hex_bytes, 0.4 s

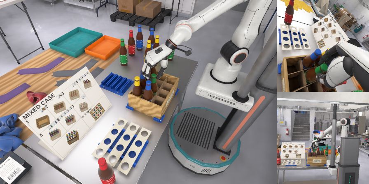R 91 641 748, -3 100 0, -96 -3 -27, 29, tips 22 43 176, 34 93 177, 9 93 177, -15 61 80, -31 60 73. Base. Camera 859, 0 71 70, 100 0 0

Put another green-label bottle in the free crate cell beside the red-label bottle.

7F17FF659800800800B4A7F17AD80780083280D8008378008007EF8528007E5849800800800
